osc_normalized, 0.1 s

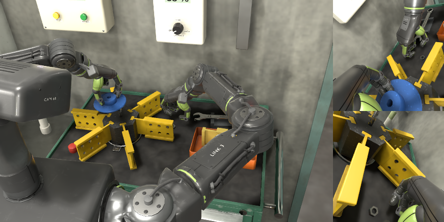R 597 -166 998, 1 0 -100, 40 92 1, 16, tips 17 25 107, 17 69 108, 6 43 74, -10 40 66, -21 39 59. L 519 29 1125, 0 0 -100, -83 56 0, 39, tips 16 -20 125, 23 -73 125, 6 -74 125, -10 -43 56, -22 -42 51. Base. Camera -324 -349 1762, 77 18 -62, 18 -98 -6

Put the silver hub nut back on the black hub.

[0.000, 0.000, 0.000, 0.000, 0.000, 0.000, 0.68, 0.000, 0.000, 0.000, 0.000, 0.000, 0.000, 0.000, 0.000, 0.000, 0.000, 0.000, 0.000, 0.000, 0.000, 0.000, 0.012, -0.043, -0.021, 0.000, 0.000, 0.000, 0.50, 0.000, 0.000, 0.000, 0.000, 0.000, 0.000, 0.000, 0.000, 0.000, 0.000, 0.000, 0.000, 0.000, 0.000, 0.000, 0.000, 0.000, 0.000]
